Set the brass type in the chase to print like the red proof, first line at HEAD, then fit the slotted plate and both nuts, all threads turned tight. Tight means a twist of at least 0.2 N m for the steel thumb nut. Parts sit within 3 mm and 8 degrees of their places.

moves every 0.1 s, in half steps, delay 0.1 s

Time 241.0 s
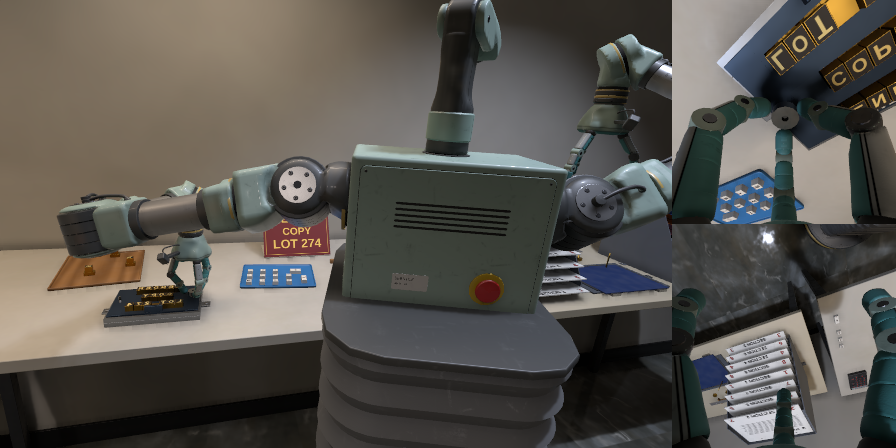C517 R644534460500600500418500558142t500418647i571541647m429541647e681508410 L415625475500600500405500468029t500523646i520489646m480489646e401566406

L501498497500340500500
L501498497500340500500e525566505
L502500499500340500500
L502502499500374500500
L502502499500422500500
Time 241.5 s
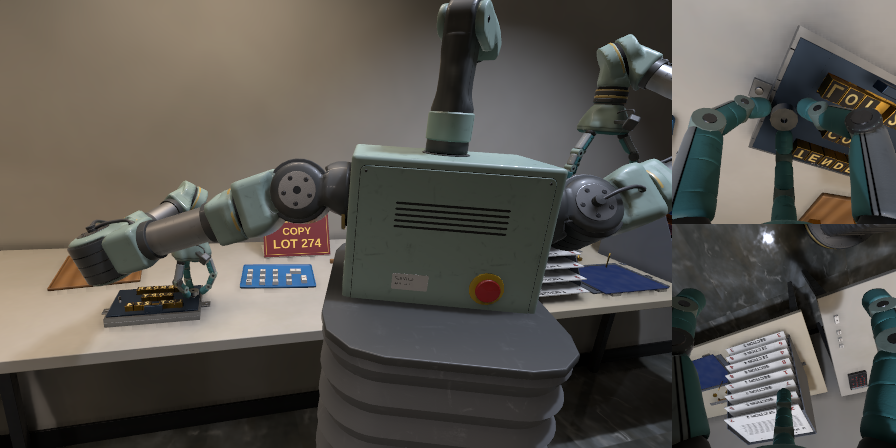C517 R644534460500600500418500558142t500418647i571541647m429541647e681508410 L415625475500600500475500403029t500523646i520489646m480489646e404576406

hold
hold
hold
hold
Lt500496500i496502500m504502500
hold
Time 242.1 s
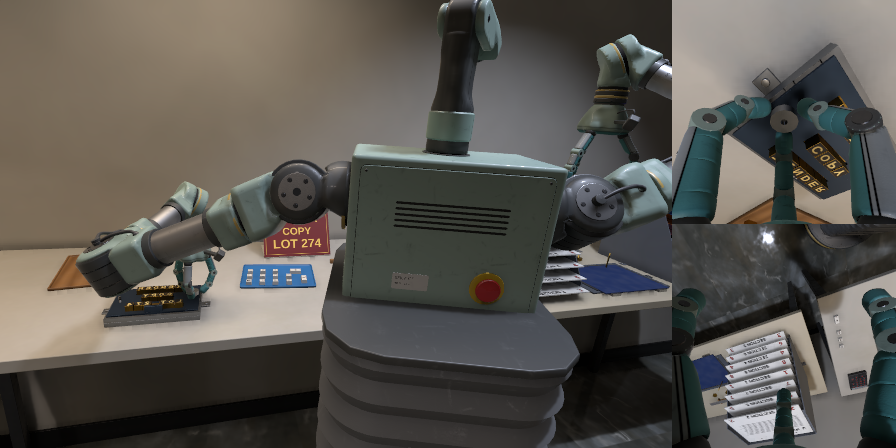C517 R644534460500600500418500558142t500418647i571541647m429541647e681508410 L415625475500600500509500400029t500523646i520489646m480489646e406580406

Lt500496500i496502500m504502500
Lt500501500i496502500m499500500
Lt500501500i496502500
Lt500496499i497502499m505503498
Lt500492498i493504496m510506496
Lt500493498
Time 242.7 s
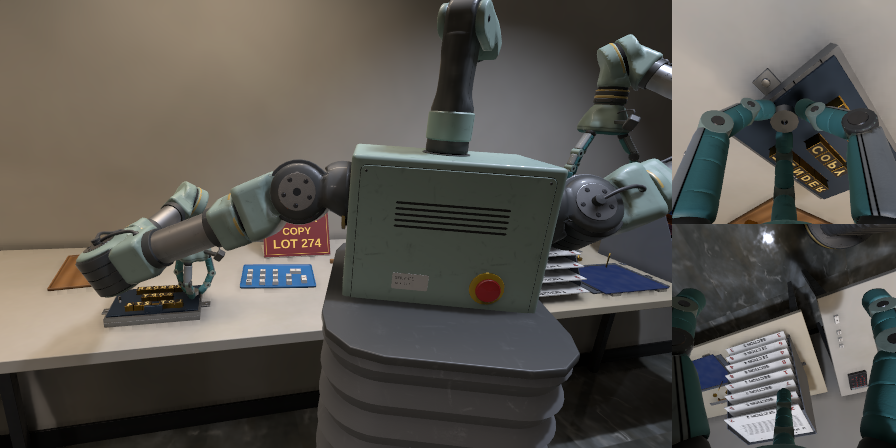C517 R644534460500600500418500558142t500418647i571541647m429541647e681508410 L416625475500600500509500400023t500519647i515491647m482490647e406580407

L501498497501514502500t500493497i492504495m510505495e493486500
L499496498501558502500e479450497
L501496497500606500500
L501496497500640500500i492504496
L502496499500654500500
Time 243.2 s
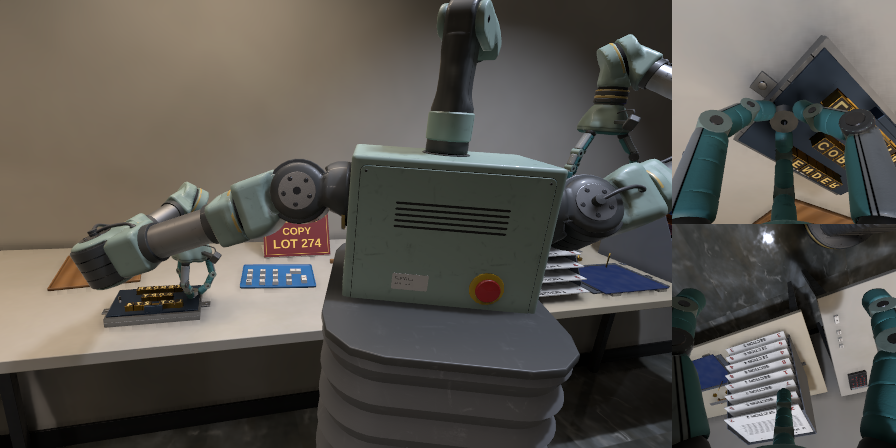C517 R644534460500600500418500558142t500418647i571541647m429541647e681508410 L415625475499600500485500401021t500518646i515491646m483490646e404574406

L502496499500658500500
L502496499500660500500
L502496499499660498500
L502496499499662498500t500492496m511505495
L502496499500662500500t500491496i490505495m512506495
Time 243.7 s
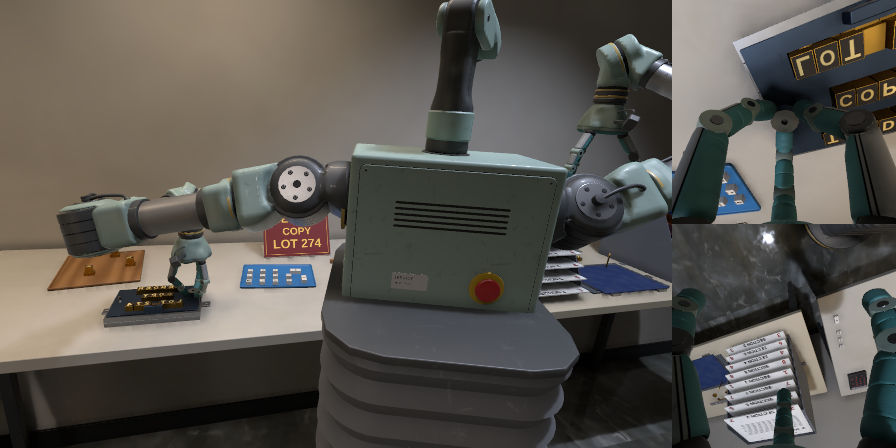C517 R644534460500600500418500558142t500418647i571541647m429541647e681508410 L415625475499600500406499466021t500519647i515492646m483490646e400561406

L502496499502662499500t500490496i489505495m513506495
L503496498502660499500
L503496498500660500500
L503496498500658500500t500490495i487504494m511507494
L503496498500656500500
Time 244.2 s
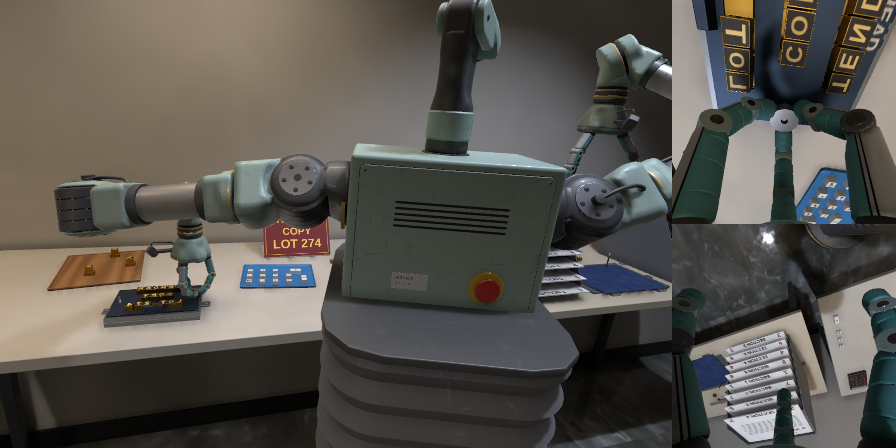C517 R644534460500600500418500558142t500418647i571541647m429541647e681508410 L415625475500600500435500576021t500519646i516493646m484490646e398553408

R503498498 L505496497500656500500
L505496497500658500500
L505496497500660500500
L505496497500660500500
L504496495500660500500
